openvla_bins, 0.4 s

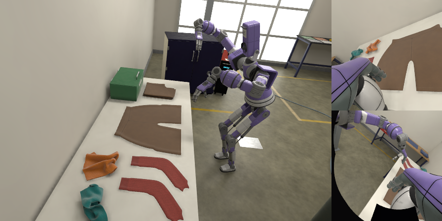R 305 -589 1946, -9 84 54, 6 55 -84, 96, tips 15 -12 123, 21 106 124, 4 106 125, -13 107 122. L 253 -95 1556, -10 84 53, 86 -20 47, 96, tips 15 12 123, 21 -106 124, 4 -106 125, -13 -107 122. Base. Camera 991, 9 -83 -54

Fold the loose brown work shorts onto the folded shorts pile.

128 128 128 128 128 128 255 128 128 128 128 128 128 128 128 128 128 128 128 123 140 138 129 134 130 255 128 128 128 128 128 128 128 128 128 128 128 128 128 128 128
